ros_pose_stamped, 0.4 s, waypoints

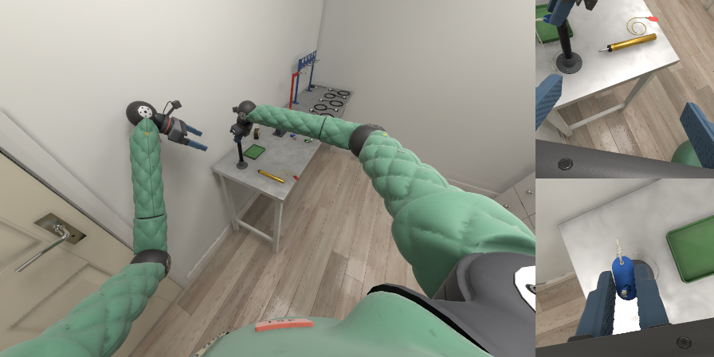R 986 -76 188, 37 26 -89, 57 -82 0, 19. L 821 85 315, 11 -73 -67, -98 -17 3, 110. Camera 145 -22 737, 67 -18 -72, -25 -97 0
right_pose: {position: {x: 0.9862, y: -0.0759, z: 0.1883}, orientation: {x: -0.928, y: -0.292, z: -0.221, w: 0.071}}
right_gripper: {position: 0.0191}
left_pose: {position: {x: 0.8212, y: 0.0851, z: 0.3151}, orientation: {x: 0.702, y: -0.584, z: 0.303, w: 0.271}}
left_gripper: {position: 0.1100}

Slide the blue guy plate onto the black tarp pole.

right_pose: {position: {x: 0.9865, y: -0.0764, z: 0.1876}, orientation: {x: -0.928, y: -0.293, z: -0.221, w: 0.071}}
right_gripper: {position: 0.0591}
left_pose: {position: {x: 0.8212, y: 0.0852, z: 0.3152}, orientation: {x: 0.703, y: -0.584, z: 0.302, w: 0.271}}
